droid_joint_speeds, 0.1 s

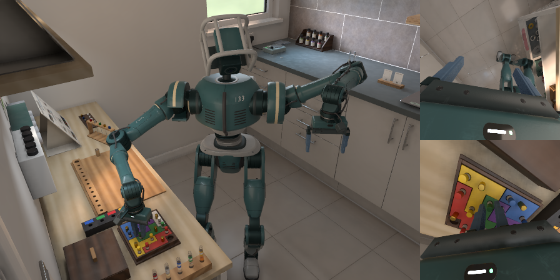R joints 64 46 -73 79 -107 84 42, 523 -298 55, 0 0 -100, -18 -98 0, 21. L joints -1 116 17 113 120 -93 28, 345 380 355, 0 0 -100, 0 -100 0, 110. Torso joints 382. Base. Camera 1408 141 1013, -85 -14 -51, -14 99 -4

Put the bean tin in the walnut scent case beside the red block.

[0.00, 0.00, 0.00, 0.00, 0.00, 0.00, 0.00, 0.76, 0.00, 0.00, 0.00, 0.00, 0.00, 0.00, 0.00, 0.00, 0.000, 0.000, 0.000, 0.00]
